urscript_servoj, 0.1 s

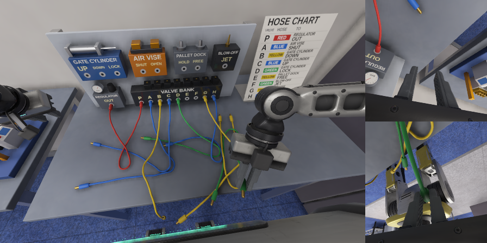R joints 87 64 -106 137 108 -76 -91, 184 -173 147, -50 20 -84, -37 -93 0, 13. L joints 110 79 -121 120 60 -65 69, 449 380 178, 47 17 -87, -34 94 0, 30. Torso joints 467. Base. Head -7 52. Camera 115 -9 513, 61 -8 -79, -12 -99 0
servoj([1.5145, 1.1158, -1.8539, 2.3954, 1.8861, -1.3337, -1.5881]) # right
rq_move(224) # right
servoj([1.9220, 1.3773, -2.1065, 2.0899, 1.0417, -1.1419, 1.2010]) # left
rq_move(184) # left
set_torso([0.467])
set_base([0.000, 0.000, 0.0000])
set_head([-0.1222, 0.9067])

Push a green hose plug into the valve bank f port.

servoj([1.6281, 1.1160, -1.7706, 2.3769, 2.0377, -1.4405, -1.5865]) # right
rq_move(254) # right
servoj([1.9201, 1.3775, -2.1078, 2.0902, 1.0389, -1.1396, 1.2028]) # left
set_torso([0.468])
set_head([-0.1228, 0.9039])
